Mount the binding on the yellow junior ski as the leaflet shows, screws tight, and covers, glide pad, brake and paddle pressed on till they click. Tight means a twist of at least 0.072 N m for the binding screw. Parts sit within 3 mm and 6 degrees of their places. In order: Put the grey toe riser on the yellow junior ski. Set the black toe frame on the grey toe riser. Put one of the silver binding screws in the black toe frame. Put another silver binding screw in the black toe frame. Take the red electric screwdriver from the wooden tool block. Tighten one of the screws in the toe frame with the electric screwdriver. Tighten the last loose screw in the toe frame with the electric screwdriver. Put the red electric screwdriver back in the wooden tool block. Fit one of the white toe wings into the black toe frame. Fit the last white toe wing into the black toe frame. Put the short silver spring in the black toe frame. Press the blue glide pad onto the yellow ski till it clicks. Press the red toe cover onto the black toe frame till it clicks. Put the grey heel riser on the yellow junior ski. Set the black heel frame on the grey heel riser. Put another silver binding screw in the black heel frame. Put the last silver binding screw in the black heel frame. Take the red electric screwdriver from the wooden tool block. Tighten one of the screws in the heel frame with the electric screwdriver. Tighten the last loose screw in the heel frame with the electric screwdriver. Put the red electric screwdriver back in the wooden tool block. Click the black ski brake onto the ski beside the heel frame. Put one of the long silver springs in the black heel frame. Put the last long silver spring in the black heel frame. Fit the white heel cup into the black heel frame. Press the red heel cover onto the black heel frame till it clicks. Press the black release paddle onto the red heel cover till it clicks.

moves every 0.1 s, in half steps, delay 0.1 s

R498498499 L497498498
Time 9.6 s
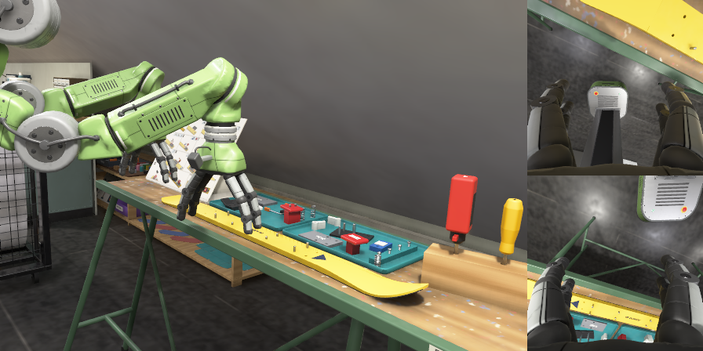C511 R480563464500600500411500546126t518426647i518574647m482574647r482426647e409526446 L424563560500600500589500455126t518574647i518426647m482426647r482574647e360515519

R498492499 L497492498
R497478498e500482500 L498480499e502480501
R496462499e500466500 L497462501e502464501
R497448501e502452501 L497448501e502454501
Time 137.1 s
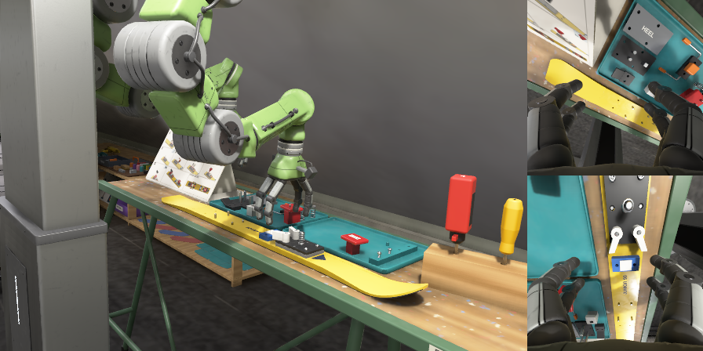C511 R517575519496600506421501438098t518443647i518556647m482556647r482444647e476521452 L474557596500600500594500466094t518555647i518445647m482445647r482555647e424511539

R608496457493512495500t500507500i500489500m500489500r500511500
R602498458493512495500t500508500i500488500m500488500r500512500
R593498462495510495500t500509500i500488500m500488500r500512500
R575498469495508495500t500509500i500495500m500495500r500505500
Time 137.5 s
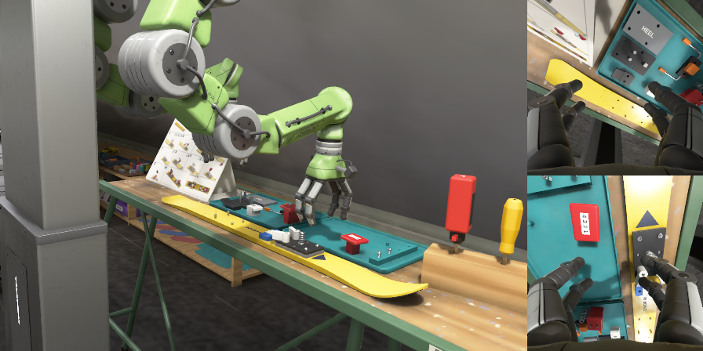C511 R540574511498600503416500445076t518450647i518543647m482542647r482458647e484520457 L474557596500600500594500466094t518555647i518445647m482445647r482555647e424511539

R557500476497506495500t500509500i500495500m500495500r500505500
R540500483496504497500t500509500i500496500m500497500
R529498487t500501500m500496500r500504500
R516498493498502498500t500504499i500491498m500491498r500509498
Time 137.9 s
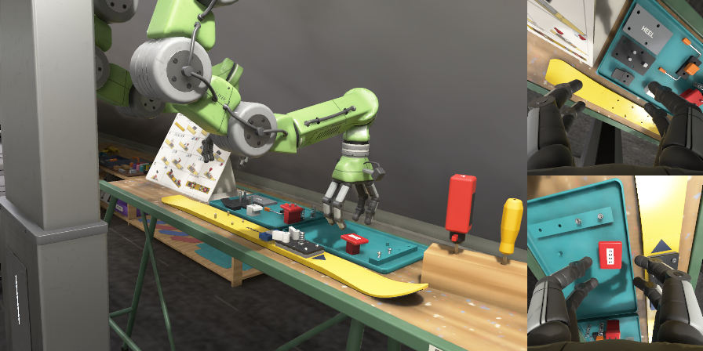C511 R553574506500600500414500449057t518462647i518535647m482535647r482465647e491518460 L474557596500600500594500466094t518555647i518445647m482445647r482555647e424511539

Rt500504500i500499500m500499500r500501500
Ri500496499m500496499r500504499
Ri500504501m500503501r500496501
R498500498
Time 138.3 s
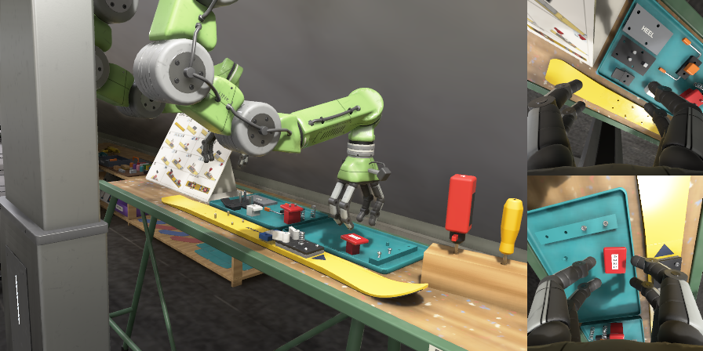C511 R555574505501600500413500450048t518466647i518530646m482530646r482470646e492518460 L474557596500600500594500466094t518555647i518445647m482445647r482555647e424511539

R498512500
R500524500500502500500i500501500
R500534500m500501500
R498536498
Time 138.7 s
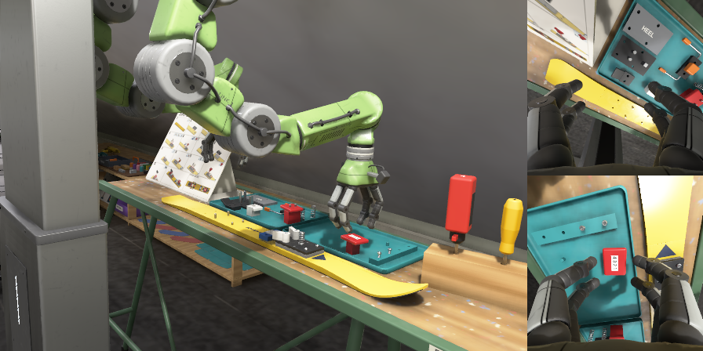C511 R555576505501600499413500450050t518467647i518533647m482532647r482467647e492519461 L474557596500600500594500466094t518555647i518445647m482445647r482555647e424511539

R498532498
R498524500
hold
hold
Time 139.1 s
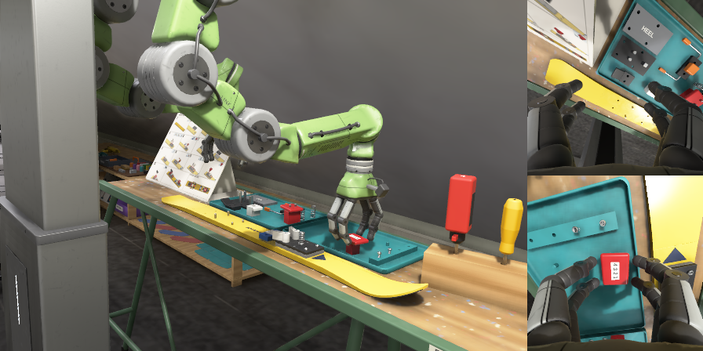C511 R555583505501600499413500451050t518467647i518533647m482533647r482467647e492522460 L474557596500600500594500466094t518555647i518445647m482445647r482555647e424511539

R498500498
R498500498
Rt500503500i500497500m500497500r500503500
Rt500505500i500495500m500495500r500505500
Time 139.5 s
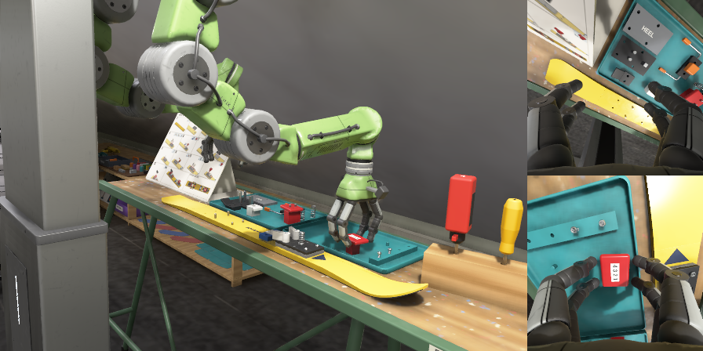C511 R555584505501600499413500451050t518467647i518533647m482533647r482467647e492522460 L474557596500600500594500466094t518555647i518445647m482445647r482555647e424511539

Rt500505500i500495500m500495500r500505500
Rt500505500i500495500m500495500r500505500
Rt500505500i500495500m500495500r500506500
Rt500501500i500499500m500499500r500502500
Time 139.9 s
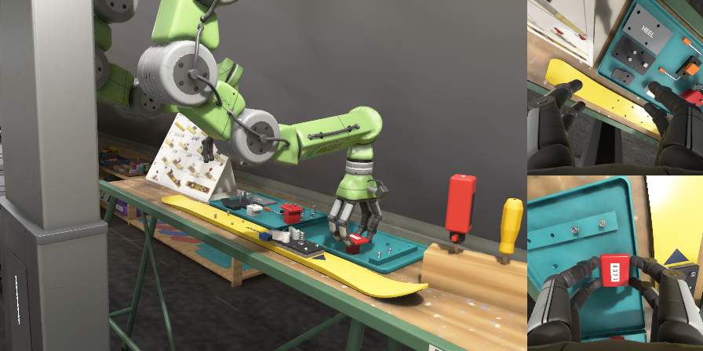C511 R555583505501600499413501451040t518472647i518528647m482528647r482472647e491522460 L474557596500600500594500466094t518555647i518445647m482445647r482555647e424511539

Rt500514495i500480493m500480493r500520493
Rt500527488i500461482m500461482r500538482
R498498500t500537481i500450470m500450470r500550470
R498492500r500548471
R498486500t500534483r500547472
R498482498
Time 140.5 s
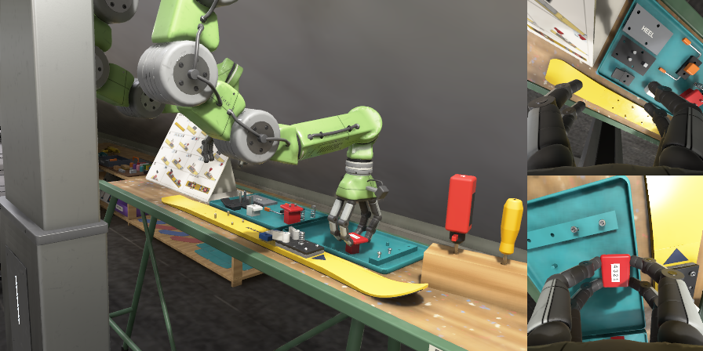C511 R555583505501600500413500451035t518476646i518526646m482526646r482475646e491522460 L474557596500600500594500466094t518555647i518445647m482445647r482555647e424511539

R498482498500502500500
R496482497500512500500
R490482498500524500500
R484480499500540500500
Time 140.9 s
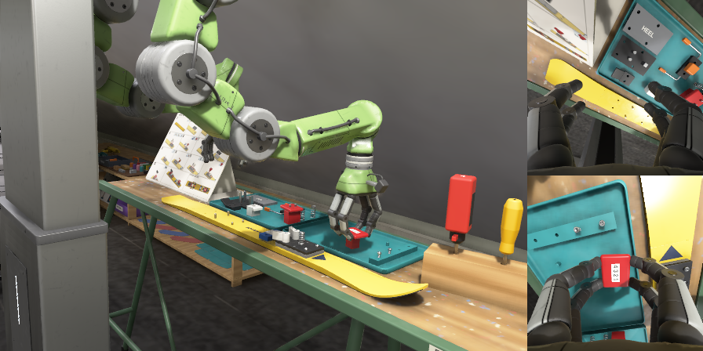C511 R555580505501600500411500454035t518476646i518526646m482526646r482475646e491521460 L474557596500600500594500466094t518555647i518445647m482445647r482555647e424511539

R478478496500554500500
R472478495500568500500
R469476494500580500500
R466478496500588500500e483500491
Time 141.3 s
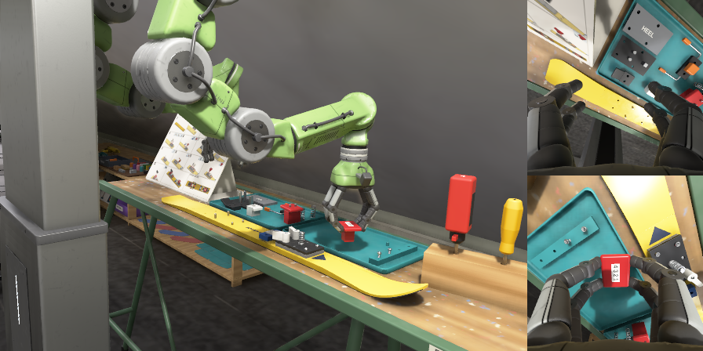C511 R551575504501600499401501489035t518476646i518526646m482526646r482475646e488521459 L474557596500600500594500466094t518555647i518445647m482445647r482555647e424511539

R466480496500590500500e483500491
R466482496500590502500
R466484496500590502500
R466486496500590500500
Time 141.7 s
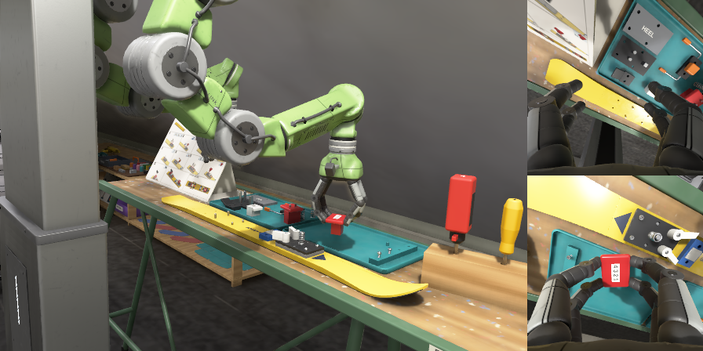C511 R544571503501600499414501551035t518476646i518526646m482526646r482475646e484522456 L474557596500600500594500466094t518555647i518445647m482445647r482555647e424511539

R467488494500590500500
R467488494500590502500
R467490494500590502500
R466492496500590500500
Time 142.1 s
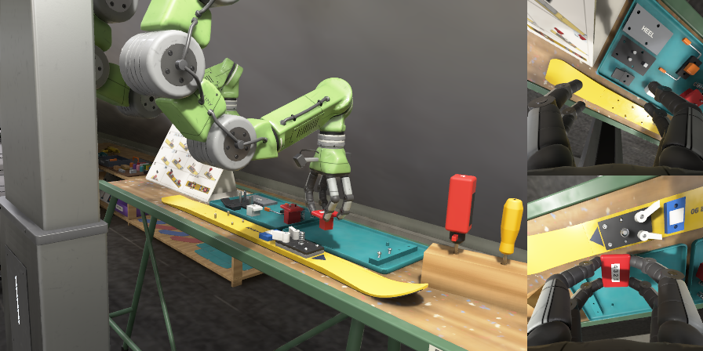C511 R537569503500600499462501593035t518476646i518526646m482526646r482475646e481524454 L474557596500600500594500466094t518555647i518445647m482445647r482555647e424511539

R466494496500590500500
R466496496500590502500
R467498494500588502500e483504485
R471500494500578500500e483502485
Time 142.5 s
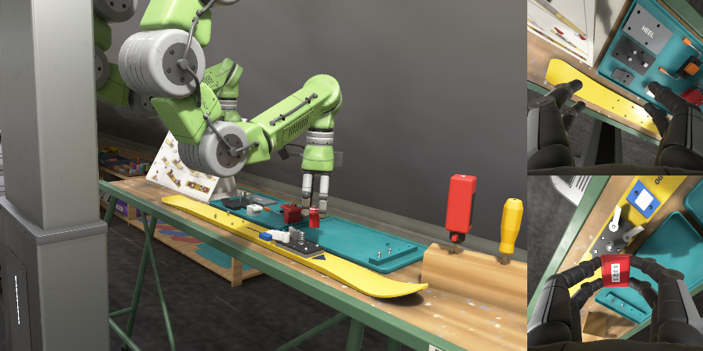C511 R530567502499600499527501596035t518476646i518526646m482526646r482475646e477527451 L474557596500600500594500466094t518555647i518445647m482445647r482555647e424511539

R474502495500566500500e485502485
R480506496500552500500e488504488
R484506497500540500500e491500492
R490504498500522500500
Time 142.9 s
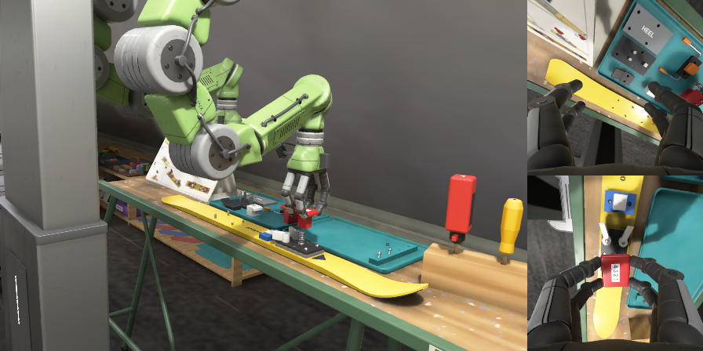C511 R525568501499600500569501572035t518476646i518526646m482526646r482475646e474527448 L474557596500600500594500466094t518555647i518445647m482445647r482555647e424511539

hold
R500498498502500500500
hold
hold
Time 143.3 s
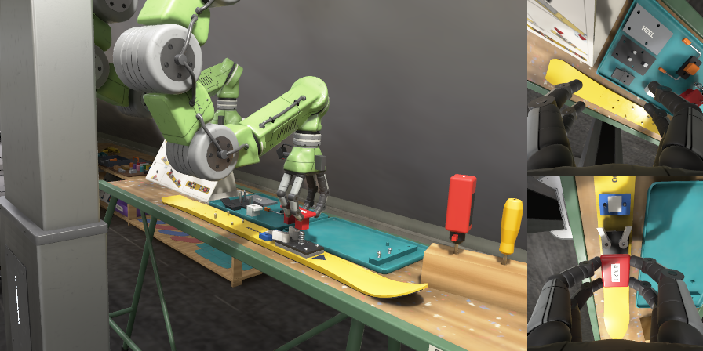C511 R524569501499600500576501565035t518476646i518526646m482526646r482475646e473528448 L474557596500600500594500466094t518555647i518445647m482445647r482555647e424511539

R498500500
R498504500
R498508500500500498500
R498510498
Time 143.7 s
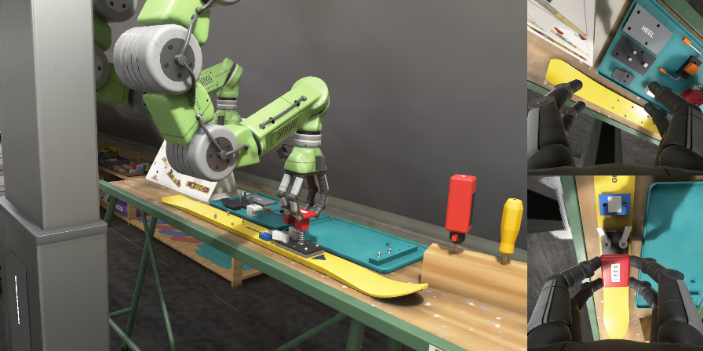C511 R524569501499600500576501565035t518476646i518526646m482526646r482475646e473528448 L474557596500600500594500466094t518555647i518445647m482445647r482555647e424511539

R496510497
R498508498
R498508498
R498510498
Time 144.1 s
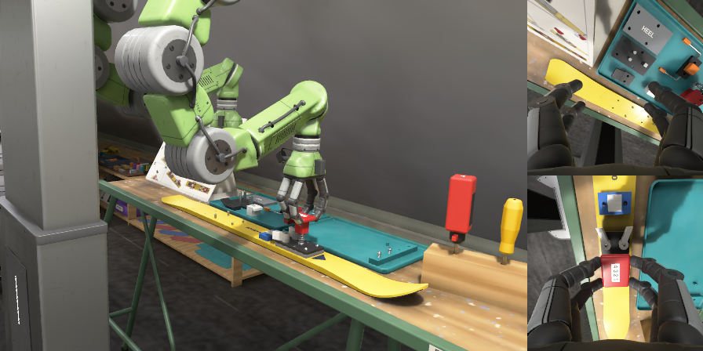C511 R524571501500600500576500565035t518476646i518526646m482526646r482475646e473529447 L474557596500600500594500466094t518555647i518445647m482445647r482555647e424511539

R498510500
R498510500
R498508500
R498508498
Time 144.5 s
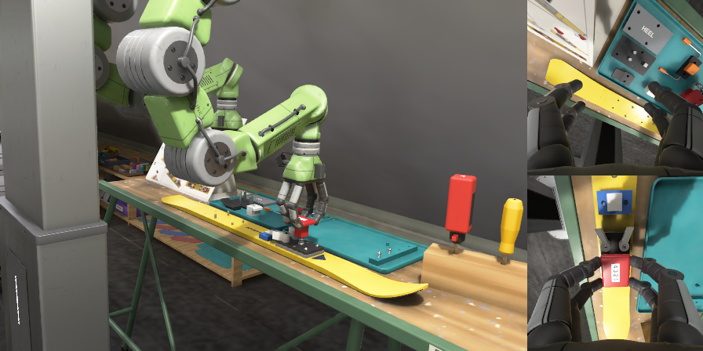C511 R524573501500600500576500565035t518476646i518526646m482526646r482475646e473530447 L474557596500600500594500466094t518555647i518445647m482445647r482555647e424511539

R500510498
R500510498
R498510498
R498508498
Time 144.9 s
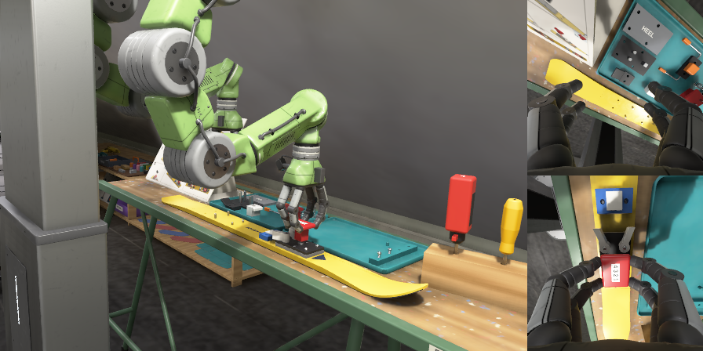C511 R524576501500600500576500565035t518476646i518526646m482526646r482475646e472531447 L474557596500600500594500466094t518555647i518445647m482445647r482555647e424511539

R498508500
hold
hold
hold
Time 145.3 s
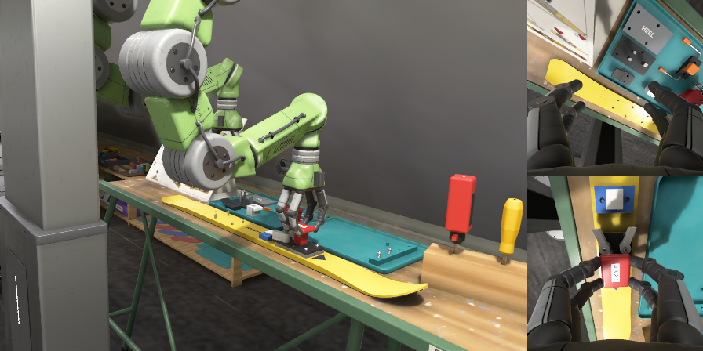C511 R524577501500600500576500565035t518476646i518526646m482526646r482475646e472531446 L474557596500600500594500466094t518555647i518445647m482445647r482555647e424511539

R498502498
R498506498
R498510500
R498514500
R498518498
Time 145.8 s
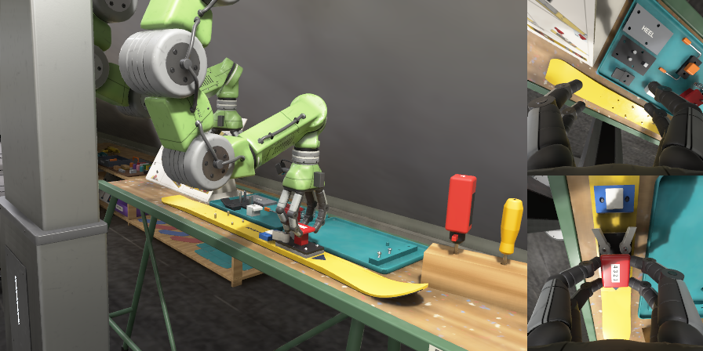C511 R524578501500600500576500565035t518475646i518526646m482526646r482475646e472532446 L474557596500600500594500466094t518555647i518445647m482445647r482555647e424511539

R498522498
R498524498
R498528500
R502500500500500500500
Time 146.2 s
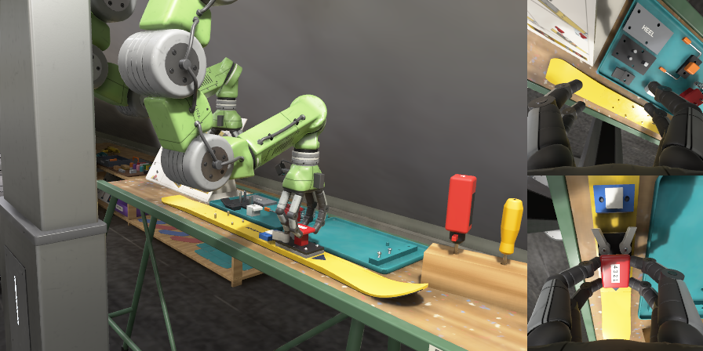C511 R524578501500600501576499565035t518475645i518526645m482526645r482475645e472532446 L473557595500600500594500466094t518555647i518445647m482445647r482555647e424511539

R500500500i500452473m500452473
hold
hold
hold
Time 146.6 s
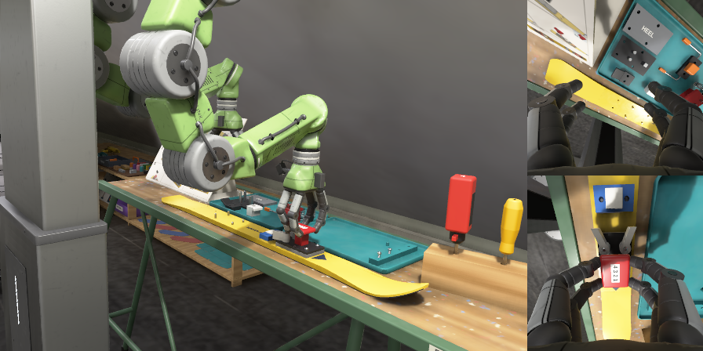C511 R524578501500600501576499565035t518475645i518526645m482526646r482475645e472532446 L474557596500600500594500466094t518555647i518445647m482445647r482555647e424511539

hold
R496502497498500500500t500530487i500457479m500457478r500542479 L515502509500508500500
R496500497t500513496i500480494m500480494r500519494 L534506523500520500500
Rt500499500i500499500m500499500r500500501 L556516537500532500500
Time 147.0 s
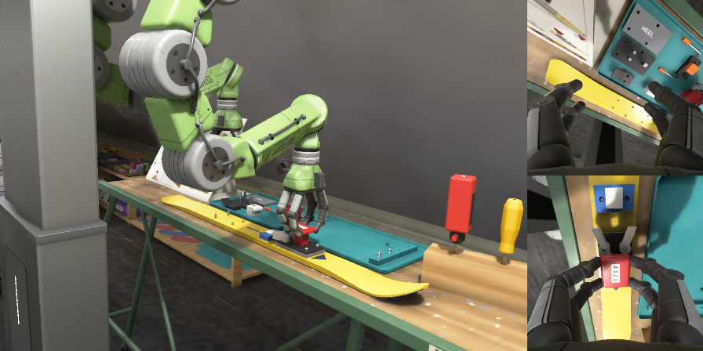C511 R524578501500600501576499565035t518475645i518526646m482526646r482475645e472532446 L475557596500600500593500464094t518555647i518445647m482445647r482555647e425510540

R496500497t500499500i500501500m500501500r500499500 L571532546500540498500
R496498497t500498500i500501500m500501500r500499500 L578550549500544498500
R496496497t500498500i500501500m500501500r500499500 L578564549500544498500
R496486499t500496500i500502500m500502500r500497500 L564562540502536498500
